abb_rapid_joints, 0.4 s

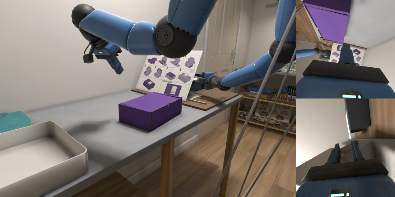R joints 28 -8 72 -7 23 -84, 504 -429 113, 90 -43 -6, -5 2 -100, 36. L joints 7 18 90 -140 106 99, 549 139 217, 5 -61 -79, 100 8 0, 0. Torso joints 819. Base. Camera -21 600 311, 64 -71 -28, -74 -67 0
T_ROB_R: MoveAbsJ [28.1,-8.3,72.0,-7.3,23.2,-83.5], vmax, fine, tool0;
T_ROB_R: g_MoveTo 35.8;
T_ROB_L: MoveAbsJ [7.4,18.2,89.7,-140.5,105.7,99.2], vmax, fine, tool0;
T_ROB_L: g_MoveTo 0.0;
Set_torso [819.2];
Set_base [0.0,0.0,0.0];

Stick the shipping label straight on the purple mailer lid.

T_ROB_R: MoveAbsJ [27.7,4.1,53.6,-5.9,29.4,-85.0], vmax, fine, tool0;
T_ROB_L: MoveAbsJ [7.5,18.1,90.0,-140.4,105.8,99.2], vmax, fine, tool0;
Set_base [0.1,0.0,0.0];
